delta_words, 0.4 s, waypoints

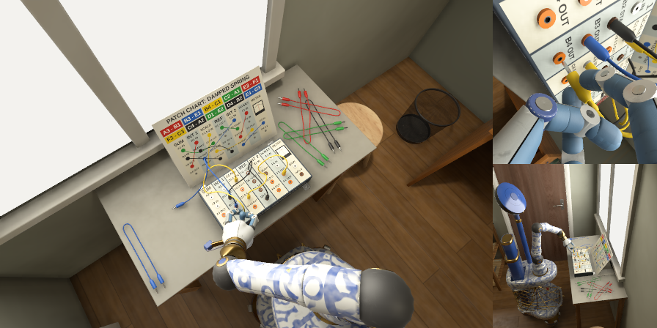R -2 904 189, 13 72 68, 12 -69 71, 18, tips 0 28 102, 11 7 146, -10 2 145. Base. Camera 995, 1 93 37, 100 -1 0

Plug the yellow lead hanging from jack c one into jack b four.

R right 1 down 5 tipaway 0 close 1t500500499i480495488m520500490 B500499500
